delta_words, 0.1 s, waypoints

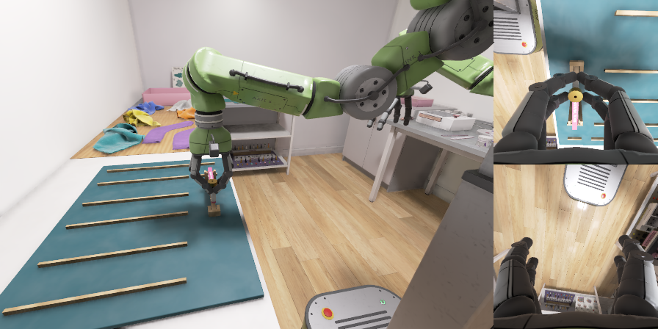R 500 199 760, 0 100 0, -89 0 -46, 126, tips 18 -74 147, 18 74 147, -18 74 147, -18 -74 147. L -77 285 468, 0 100 0, -98 0 -21, 0, tips 19 8 146, 18 -5 146, -18 -17 146, -18 17 146. Base. Camera 370, 1 44 90, 100 -2 0

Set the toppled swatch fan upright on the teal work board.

R right 0 L right 3 near 15 tipaway 0 open 1t500498499i500503499m500503499r500497499 B500500500
